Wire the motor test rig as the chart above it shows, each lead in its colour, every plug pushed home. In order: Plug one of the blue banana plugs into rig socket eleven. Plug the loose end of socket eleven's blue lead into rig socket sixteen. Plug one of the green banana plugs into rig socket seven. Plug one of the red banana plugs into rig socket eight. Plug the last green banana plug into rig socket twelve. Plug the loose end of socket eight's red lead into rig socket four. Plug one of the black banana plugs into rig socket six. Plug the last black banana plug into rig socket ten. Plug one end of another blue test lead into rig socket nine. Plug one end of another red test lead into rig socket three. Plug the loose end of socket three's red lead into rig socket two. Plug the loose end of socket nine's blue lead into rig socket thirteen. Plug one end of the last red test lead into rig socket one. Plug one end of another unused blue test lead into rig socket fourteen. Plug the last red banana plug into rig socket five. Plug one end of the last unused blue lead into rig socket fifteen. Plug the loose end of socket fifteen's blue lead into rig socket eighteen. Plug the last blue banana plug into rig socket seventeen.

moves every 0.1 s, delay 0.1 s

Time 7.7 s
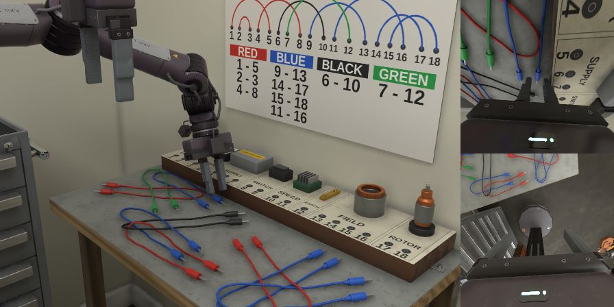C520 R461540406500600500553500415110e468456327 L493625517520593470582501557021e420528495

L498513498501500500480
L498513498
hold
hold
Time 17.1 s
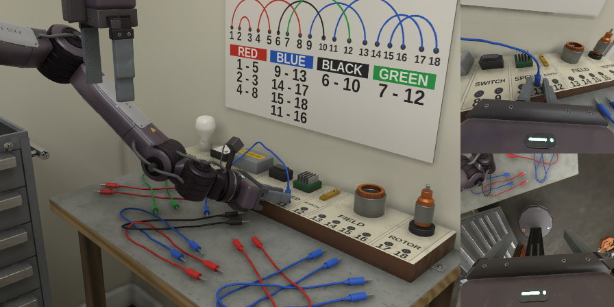C520 R462540406500600500553500415110e468456327 L530616496585534540543499410021e417541494

L468476491480496505500
L466471494469493509506e453483525
L467476500464490511500e459486518
L468487505461487514500e471490511
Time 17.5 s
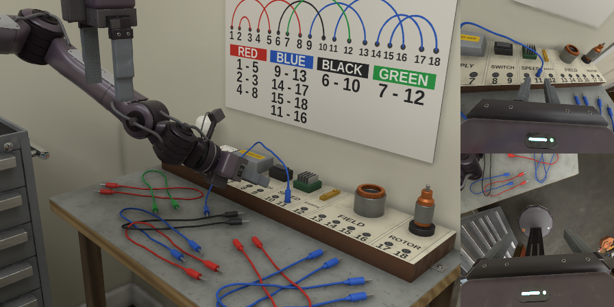C520 R461539406500600500553500415110e469456327 L516606493578554531551474418027e402534504

L469496509460484517500
L470499511461482519500
L470503511463480521500
L471506511465478523500
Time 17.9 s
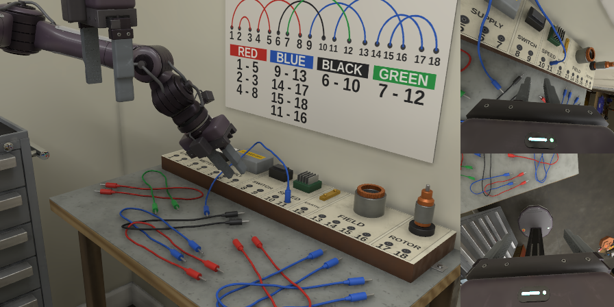C520 R461540406500600500553500415110e469456327 L503604497556582507576452456027e392530507

L472511510467477526500
L473516510469476527500
L477522507474479525500
L481528504480482523500e549502477
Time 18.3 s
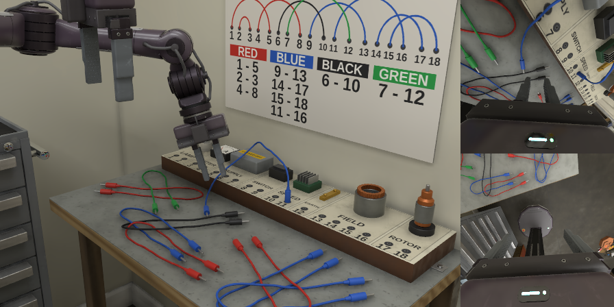C520 R461540406500600500553500415110e469456327 L492610502525594478597476506027e401530505

L487524501487488517500e544500476
L494514501494493509500e531502482
L496507500498497504500
hold
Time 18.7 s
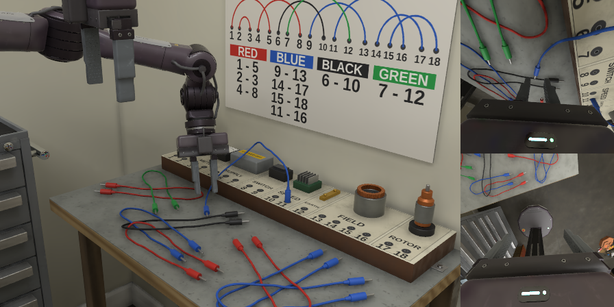C520 R462540406500600500553500415110e469456327 L487620503509593464597500524027e416532497

hold
L499500498
hold
hold
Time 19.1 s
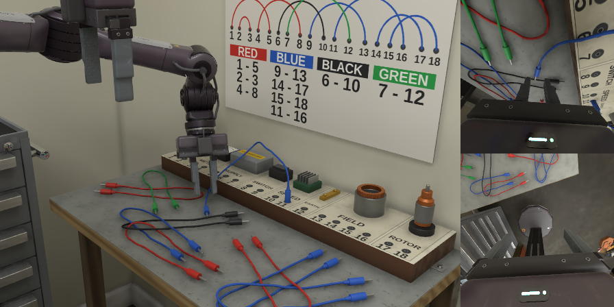C520 R461540406500600500553500415110e469456327 L487620504509593464597500524027e418532496

hold
hold
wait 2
L498499498
hold
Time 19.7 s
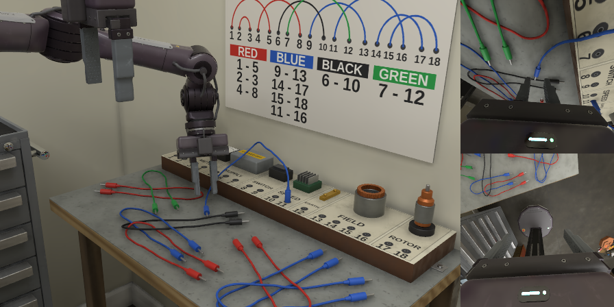C520 R461540406500600500553500415110e469456327 L487620504509593464597500524027e418532496

hold
L499505498
L499512497501500501500e507502494
L499517496e508504493
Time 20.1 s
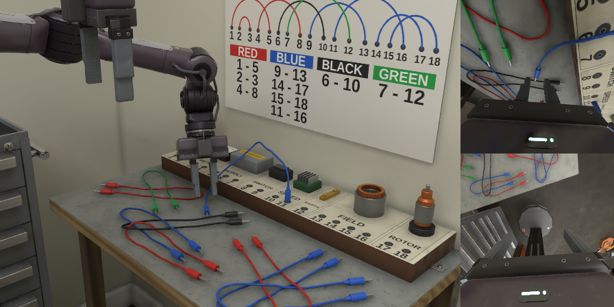C520 R461540406500600500553500415110e469456327 L487622503509593464597500524027e418532496

L499518497501500500500e508509493
L498515498e507510493
L499510499501500500500
hold
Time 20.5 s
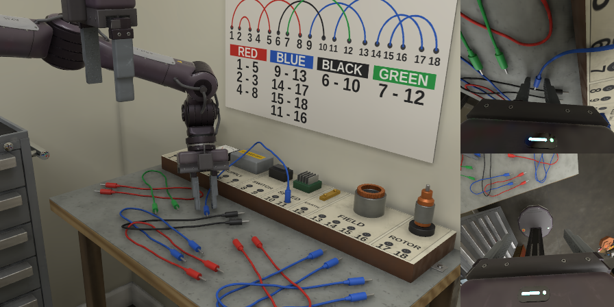C520 R461540406500600500553500415110e468456327 L487629503508593465597500524027e420535494

hold
hold
L498499498500500500473
hold
hold
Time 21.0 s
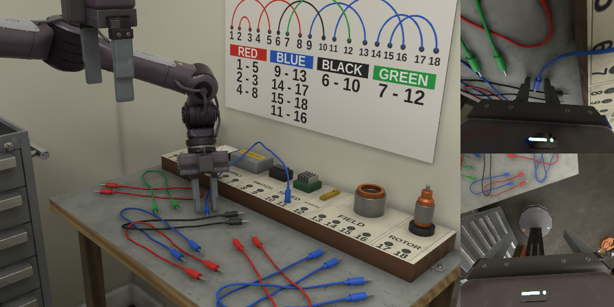C520 R461540406500600500553500415110e468456327 L487630503508594465597500523027e420535493

hold
hold
hold
hold
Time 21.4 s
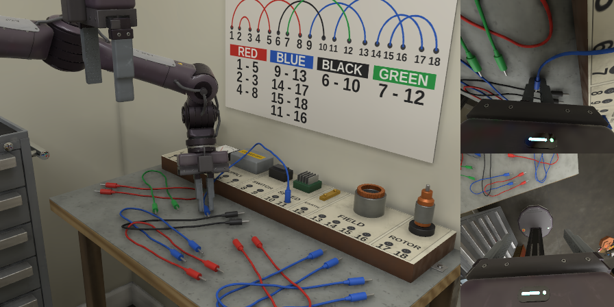C520 R461540406500600500553500415110e468456327 L487630503508594465597501523011e420535493

hold
L499495500
L499490500501501499500
L501481495502504494500
L503474486504509489500
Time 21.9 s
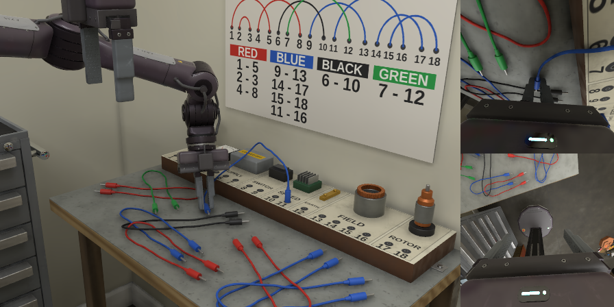C520 R462540406500600500553500415110e468456327 L487628503508594466597500523011e419534494

L507474475508514484500e462496521
L512477466511518480500e463507516
L516479460514521476500e467509512
L521480454518524473500
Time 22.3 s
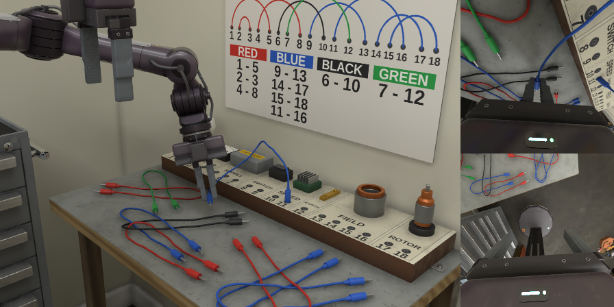C520 R461540406500600500553500415110e468456327 L490618494523594474597476502011e403533503

L524480449523526471500
L527482449527527471500
L529484453529526472500
L534486457531523474500
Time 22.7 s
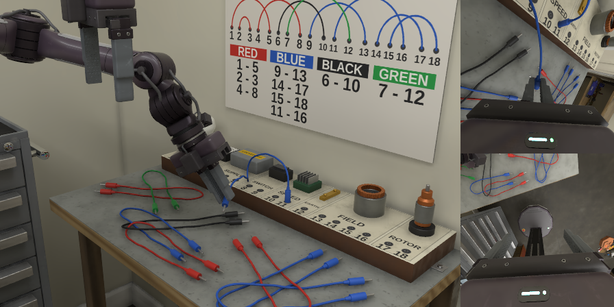C520 R461540406500600500553500415110e469456327 L501610474554583489572447454011e394535506

L541488464532520476500e528505490
L549489473531517479500
L555489485528513483500
L558491494524510487500
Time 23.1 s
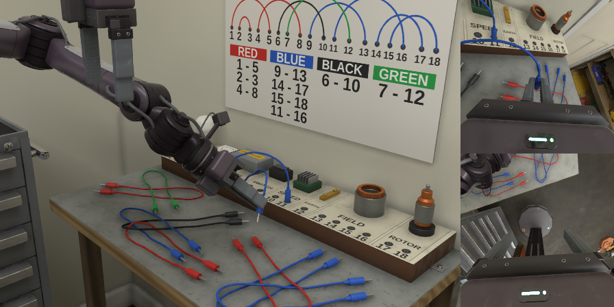C520 R461540406500600500553500415110e469456327 L519604458579561502533460414011e405537502

L558492500520507489500
L557493504516505491500
L555494506514504492500
L550497506513504493500
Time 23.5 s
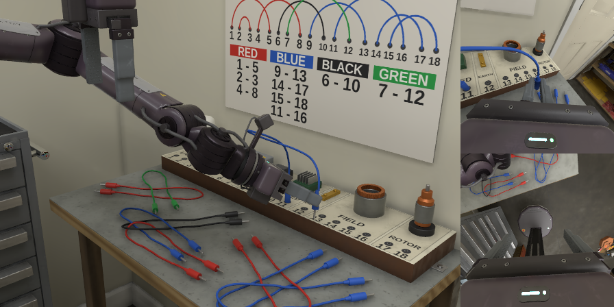C520 R462540406500600500553500415110e469456327 L544601457589545509518485403011e422538491

L542503505511503495500
L529511504507501497500
L516516503503501498500
L508517502
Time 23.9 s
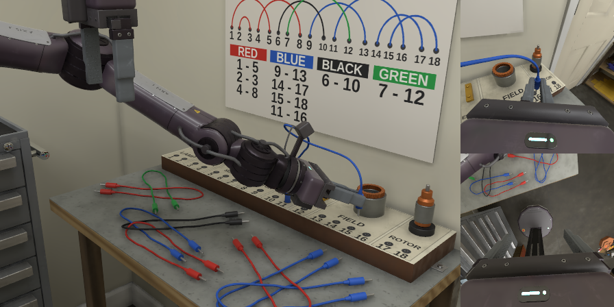C520 R462540406500600500553500415110e468456327 L563603459592536512513499401011e434542477

L504515502500500500500
L501510501
L500505500
hold
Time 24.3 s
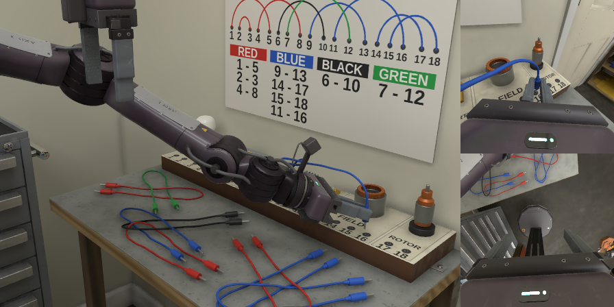C520 R462540406500600500553500415110e468456327 L565609460593535512513500401011e436547471

hold
hold
hold
L499499500
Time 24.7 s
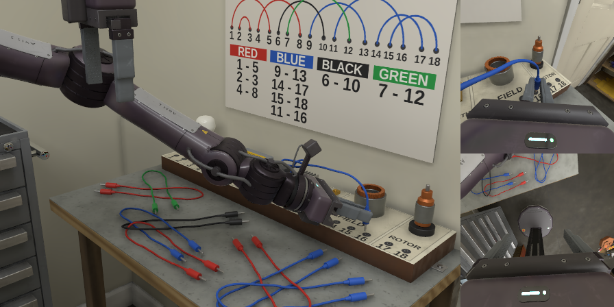C520 R462540406500600500553500415110e469456327 L566610460593536512513500401011e436547470

hold
hold
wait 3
L498499501
hold
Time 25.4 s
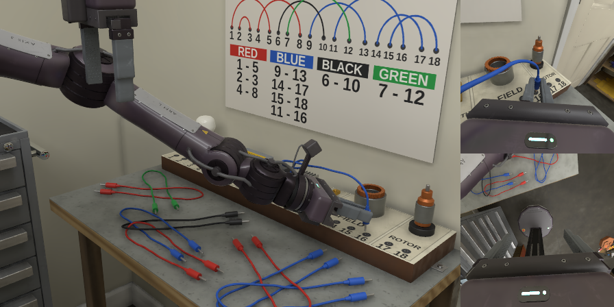C520 R462540406500600500553500415110e469456327 L566610460593536512513499401011e437547470

hold
hold
L500500501501500501500
L501503502
L502505501
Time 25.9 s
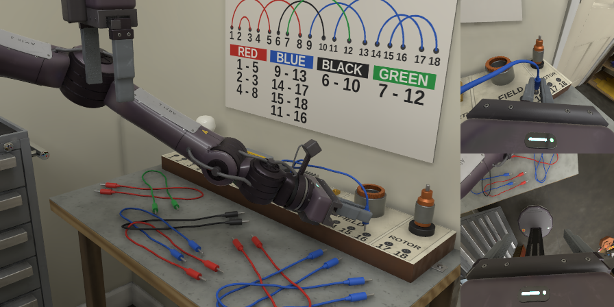C520 R462540406500600500553500415110e469456327 L566610460592536512513500401011e437547470

L502506500
L500506501
L498507500
hold
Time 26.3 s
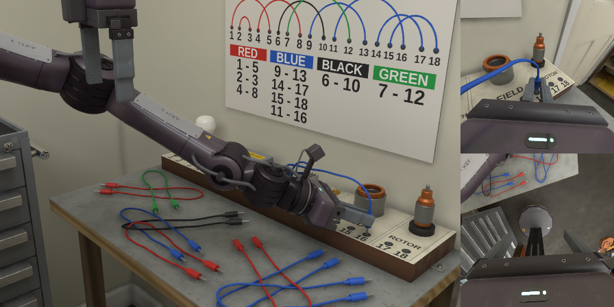C520 R462540406500600500553500415110e469456327 L567613461593536512513500401011e438549467

hold
L498501501
hold
L498501501
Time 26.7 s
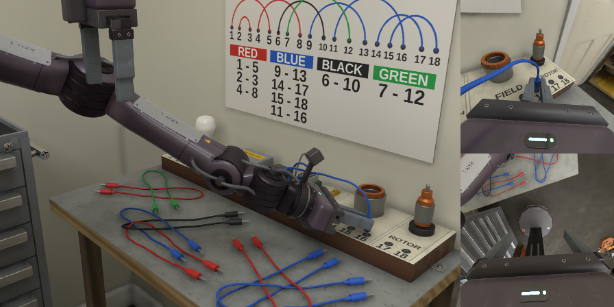C520 R462540406500600500553500415110e469456327 L567614460592536512513500401011e438550466

L498504501
L499507500
L499509500
L498512500
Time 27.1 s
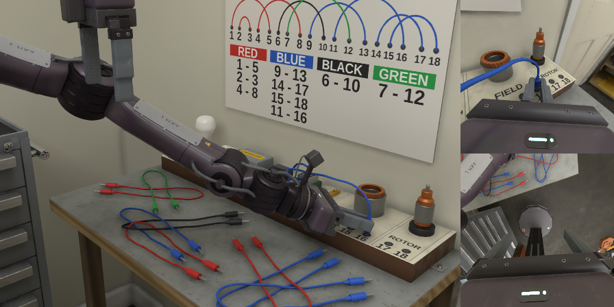C520 R461539406500600500553500415110e469456327 L567615461593535512513500401011e438551465

L498515500500500502500
L498516500
L498512500
hold
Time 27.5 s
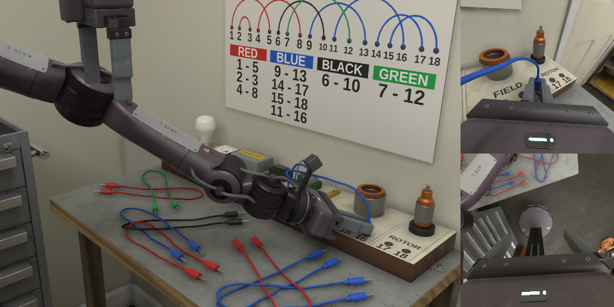C520 R461539406500600500553500415110e469456327 L567617461593534512513500401012e438553462

hold
hold
L498506500500500502500
L499500500500500500510
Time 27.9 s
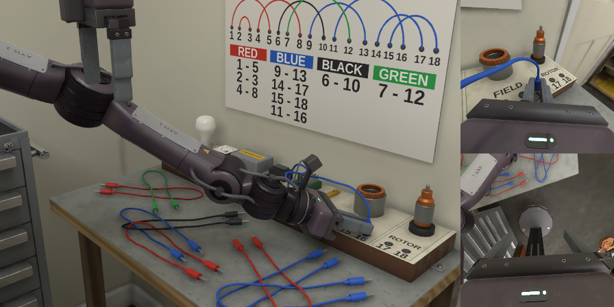C520 R461540406500600500553500415110e469456327 L567617461593534512513500401012e438554461

L499499500
hold
hold
hold
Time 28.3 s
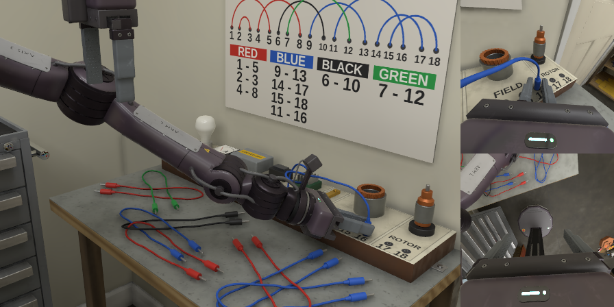C520 R462540406500600500553500415110e469456327 L567617461593534512513500401022e438553463

hold
hold
hold
hold
L494498500
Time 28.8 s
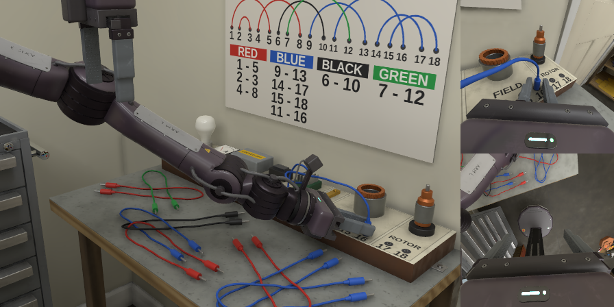C520 R462540406500600500553500415110e469456327 L567617461593534512513500401022e438553463

L489496498
L480494493e494489521
L471493485
L464494476
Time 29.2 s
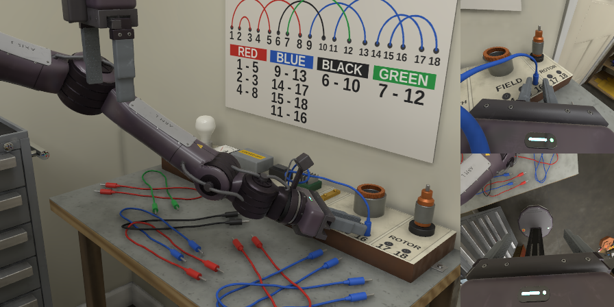C520 R462540406500600500553500415110e469456327 L561615458593534512513500401022e436550469

L461494470
L460488472496499502500
L459482478491498504503
L462472490486497505500
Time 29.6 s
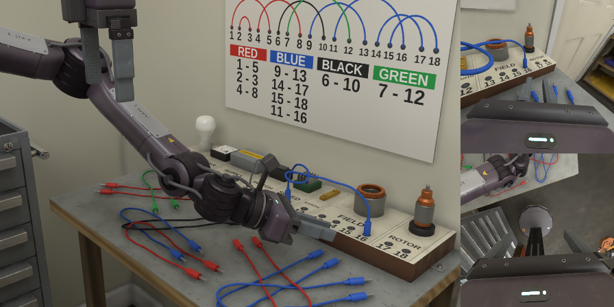C520 R462540406500600500553500415110e469456327 L544611447592537512514496401022e430545481

L464466502481496508505
L463466513477494510500
L460471522474492512500e456493530
L457480529472490514500e455492526
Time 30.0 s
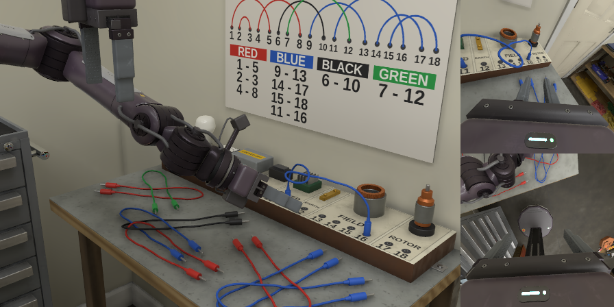C520 R462540406500600500553500415110e469456327 L528598449586551506524470408027e415541496

L455487534472488515500e456491521
L453495536472487516500e458491516
L453499538472486518500e460490513
L453501540473484519500e464490509
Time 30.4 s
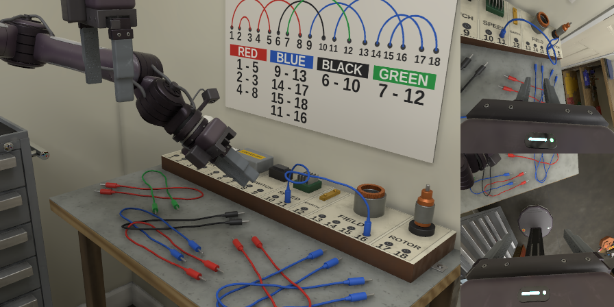C520 R461540406500600500553500415110e469456327 L508594464573568495548444433027e395537505

L453502540474483519500e468489506
L452503539476483520500
L452502539477482521500
L454504538478481522500
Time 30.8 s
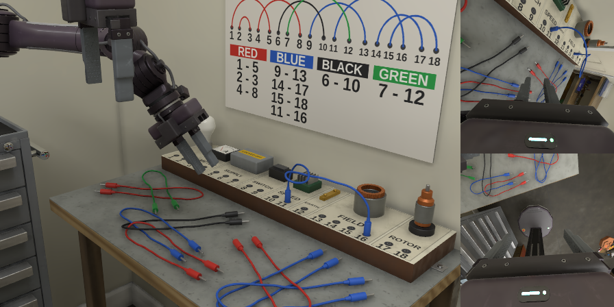C520 R461540406500600500553500415110e469456327 L488595481554582482577443470027e379532509

L456508537480481522500
L459514534482482522500
L462520530484482521500
L467527525486484520500
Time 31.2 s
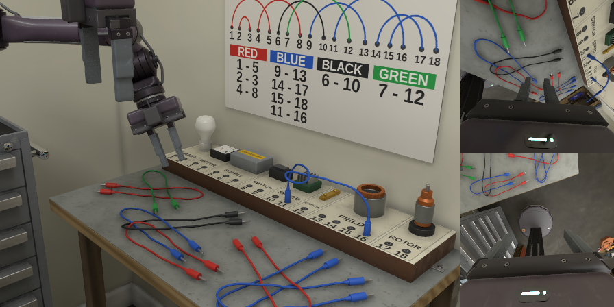C520 R461540406500600500553500415110e469456327 L469600497533589469594468508027e373530509

L473533519489486518500e517503500
L481534513492489514500e519501500
L487531509495492511500
L492523504497495507500
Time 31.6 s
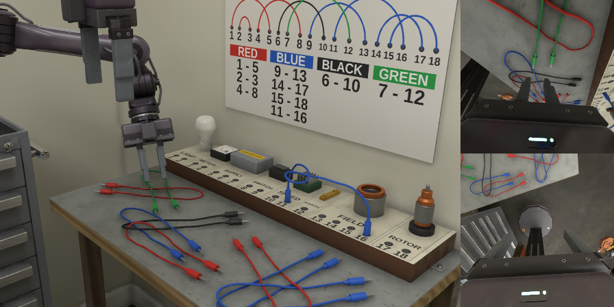C520 R461540406500600500553500415110e469456327 L459614505518590459595494530027e378532509

L495514501499497504500
L498506500
L499501499
L499499499500500500500
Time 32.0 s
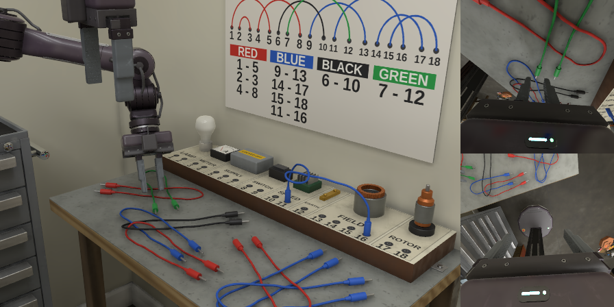C520 R461540406500600500553500415110e469456327 L457620507515590458594500534027e381534508

hold
hold
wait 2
L500499498
L501499498
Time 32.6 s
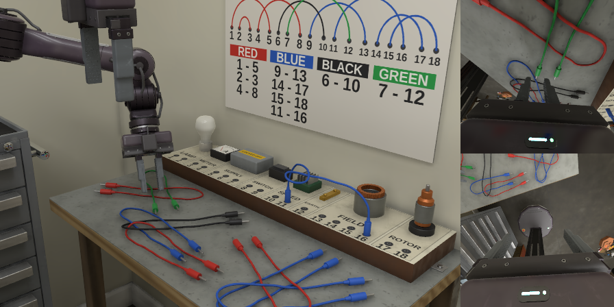C520 R461540406500600500553500415110e469456327 L457620507515590458594500534027e382534508

L501499498
hold
L500499498
hold
L500500498
L500505498
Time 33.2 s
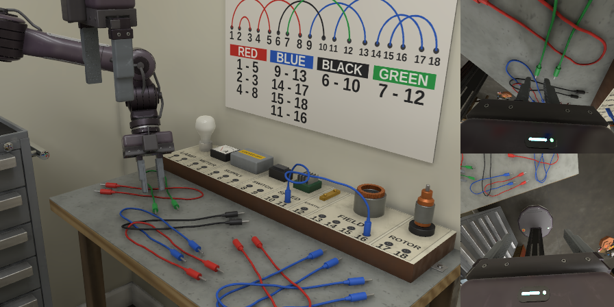C520 R461540406500600500553500415110e469456327 L457620506515590458594500534027e382534508

L500511498501500500500
L500517498
L500519498501500500500
L500516498
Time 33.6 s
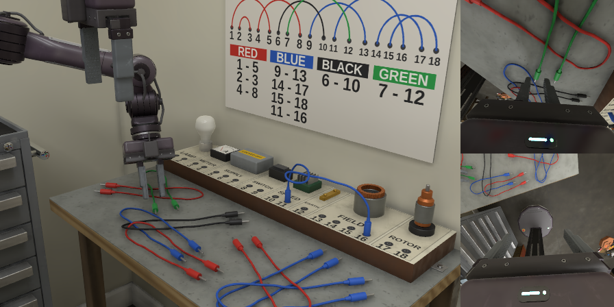C520 R461540406500600500553500415110e469456327 L458625506515590459594500533027e383536508

L500510498501500500500
hold
L499500499
L499499499500500500474
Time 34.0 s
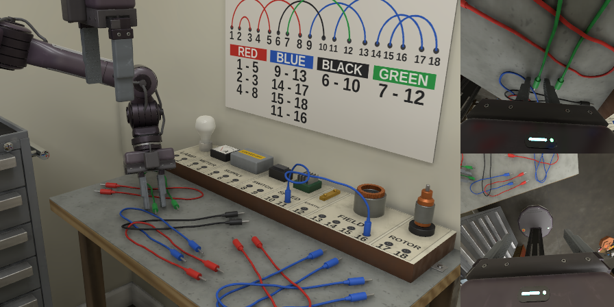C520 R461540406500600500553500415110e469456327 L458630506514590459594500533027e384538507

hold
hold
hold
hold
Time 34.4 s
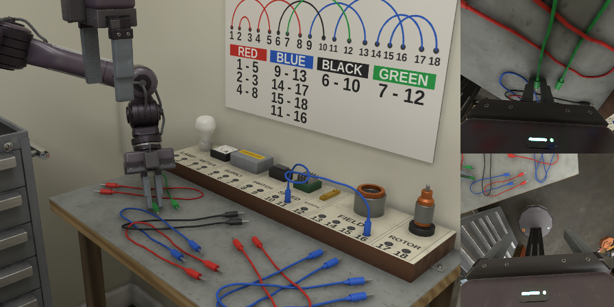C520 R461540406500600500553500415110e469456327 L458630506514590459594500533012e384538507

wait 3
L499495499
L500489499501501499500
L505480501504503497500
L510471503509505493500
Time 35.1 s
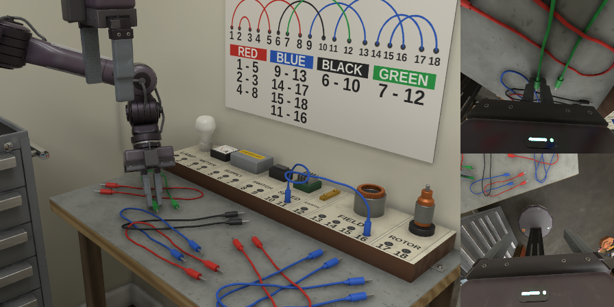C520 R461540406500600500553500415110e469456327 L458628506515590460594499533011e383537507

L519466507518510488500
L528466511526516483500
L533471512531519482500
L534477513533519483500
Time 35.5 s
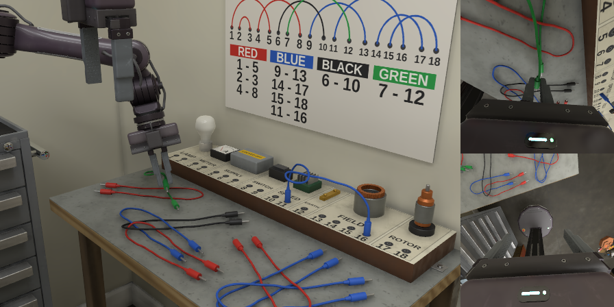C520 R461540406500600500553500415110e469456327 L466615510526595480596477515011e377532509

L533482513535518486500e498494501
L533486513536518488500e505497500
L533489512537517490500e508502500
L532491512539516492500e511504500
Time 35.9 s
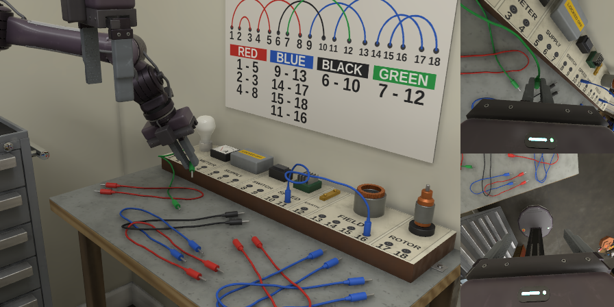C520 R461540406500600500553500415110e469456327 L481606516546587518587460470011e376529509

L532491512540514493500
L532493512539513495500
L529501512535510498500
L524508511529506499500
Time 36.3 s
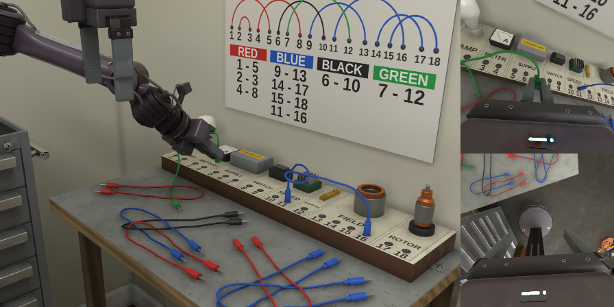C520 R461539406500600500553500415110e469456327 L495603521561561550573481434011e382531509

L516513508518503499500
L508514505
L502512503
L500507501
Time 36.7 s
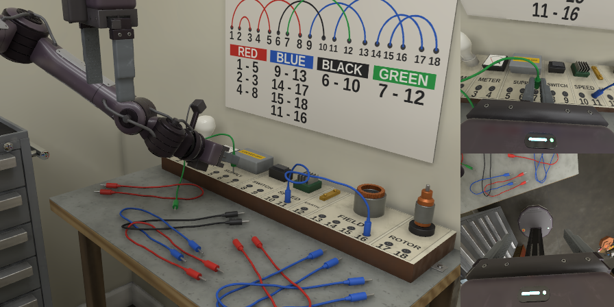C520 R462540406500600500553500415110e469456327 L503608525565544562569500427011e392534507

L500503499
hold
hold
hold
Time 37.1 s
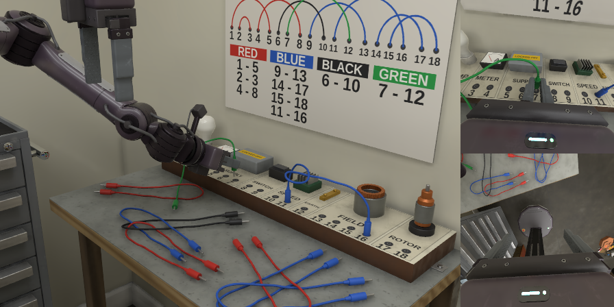C520 R461540406500600500553500415110e469456327 L503610526565544562569500427011e393535506

hold
L500502499501501500500
L501504500
L502506501
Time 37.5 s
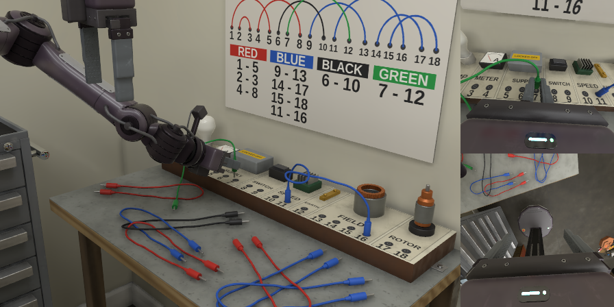C520 R461540406500600500553500415110e469456327 L504611526566544561568501427011e394535506

L502506501500500499500
L501508500e508502497
L499508498
hold
